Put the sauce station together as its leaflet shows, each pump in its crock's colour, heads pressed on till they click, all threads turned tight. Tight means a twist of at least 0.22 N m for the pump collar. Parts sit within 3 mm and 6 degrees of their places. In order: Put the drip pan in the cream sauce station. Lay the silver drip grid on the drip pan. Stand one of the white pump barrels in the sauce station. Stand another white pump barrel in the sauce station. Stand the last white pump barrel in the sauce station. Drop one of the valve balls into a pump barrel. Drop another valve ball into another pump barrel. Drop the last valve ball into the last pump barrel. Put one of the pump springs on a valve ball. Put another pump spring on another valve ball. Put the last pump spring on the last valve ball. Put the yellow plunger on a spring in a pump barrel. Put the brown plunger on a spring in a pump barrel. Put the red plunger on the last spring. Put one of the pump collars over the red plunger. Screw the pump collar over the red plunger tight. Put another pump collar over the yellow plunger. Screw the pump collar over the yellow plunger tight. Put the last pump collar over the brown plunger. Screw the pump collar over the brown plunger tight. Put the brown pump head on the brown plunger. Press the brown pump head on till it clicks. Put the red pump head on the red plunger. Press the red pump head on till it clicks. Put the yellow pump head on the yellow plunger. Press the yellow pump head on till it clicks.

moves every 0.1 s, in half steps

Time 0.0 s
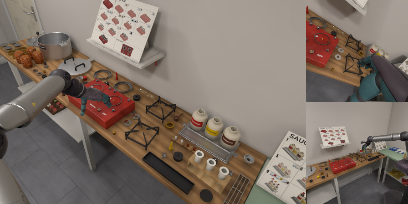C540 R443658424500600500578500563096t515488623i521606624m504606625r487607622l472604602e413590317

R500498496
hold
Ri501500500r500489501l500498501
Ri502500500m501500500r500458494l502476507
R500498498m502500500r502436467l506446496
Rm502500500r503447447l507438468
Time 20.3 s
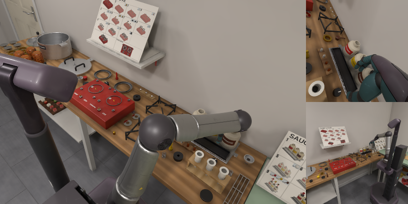C540 R584678405502600500502500600064t515508624i524586625m506586625r490540566l478539559e509603342

R530504346500450502500
R530520346500450502500
R530536350500450502500e559522482
R528552353500452502500
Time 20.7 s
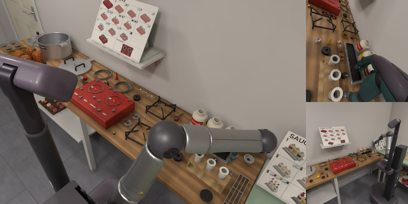C540 R588678385502600500478500598064t515508624i524586625m506586625r490540566l478539559e516605338

R525570361500452502500
R524584371500452502500
R521602387498450502500
R518616403498450502500
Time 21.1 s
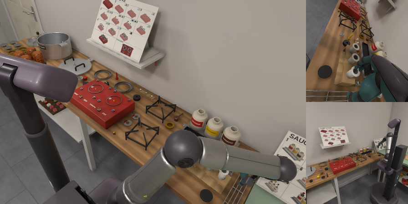C540 R593689363501600501453500588064t515508624i524586625m506586625r490540566l478539559e528611335

R513628425498450502500
R508632444500452500500
R504620464500458500500
R501598480500468500500
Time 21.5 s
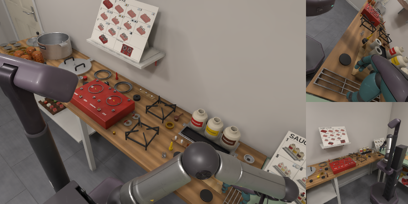C540 R596712351500600500429500571064t515508624i524586625m506586625r490540566l478539559e540620333

R499564490498480500500
hold
hold
R498502500500498500500
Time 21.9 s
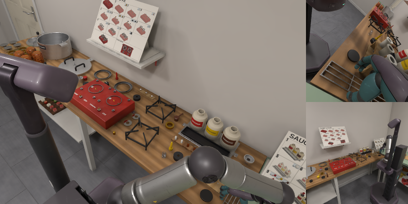C540 R596720350500600500424500565064t515508624i524586625m506586625r490540566l478539559e544624333

hold
hold
R498508500
R500518500
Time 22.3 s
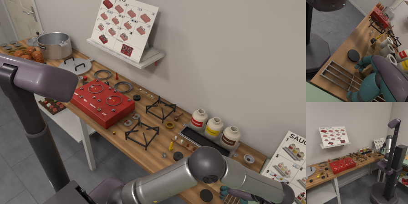C540 R596720350500600500423500564064t515508624i524586625m506586625r490540566l478539559e545624333

R500530500
R500536500500500498500
R498532500
R498524500t500506500i500495500m500495500
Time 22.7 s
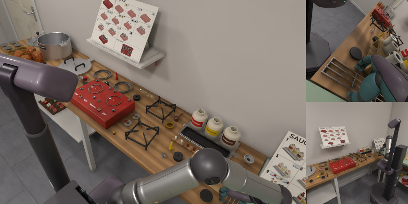C540 R596725350500600500423500564064t515508624i524586625m506586625r490540566l478539559e547626333

R498514500
Rt500506500m500495500
Rt500505500i500495500m500495500
Rt500504500i500495500m500495500
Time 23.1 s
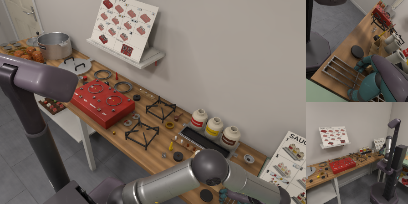C540 R596727350500600500423500564052t515514624i524581625m506581625r490540566l478539559e547627333

Rt500504500i500495500m500495500
Rt500506500i500498500m500498500
Rt501520497i499492499m500492498r500500498l501500498
Rt503533492i499485497m500486496r500500497
Rt503535490i498483497m499484495l501501497
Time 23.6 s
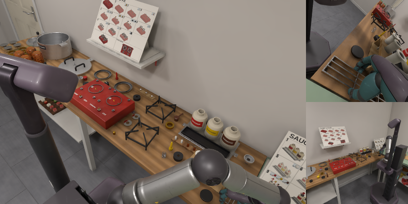C540 R596727350500600500423500564047t515516625i524578626m506578625r490540564l479539558e547627333

Rt503536489i498480496m499481495r500500497
Rr500500497l501500498
Rl500500498
Rr500500497l500500498
R496498502
Rt503536489r500501497l500501498
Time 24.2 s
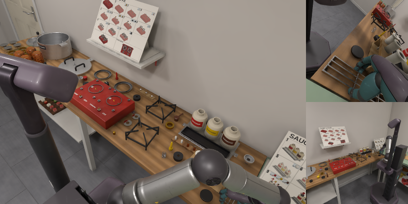C540 R596727350500600500423500564046t515517625i523578625m506578625r490540560l479540554e547627333

hold
hold
Rr500501498l500501498
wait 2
R498474498r500502499
